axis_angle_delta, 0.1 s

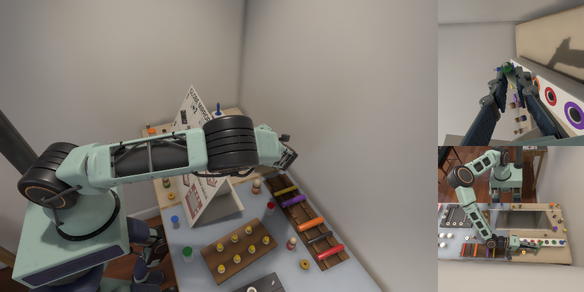R 597 244 108, 4 95 -30, 19 -30 -93, 16. Base. Camera 226 -401 714, 26 67 -70, 93 -37 0

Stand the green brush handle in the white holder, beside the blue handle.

position: -0.1 3.1 0.6; rotation: -0.12 -0.92 0.38 20.0; gripper: 0.9
base: 0.0 0.0 0.0
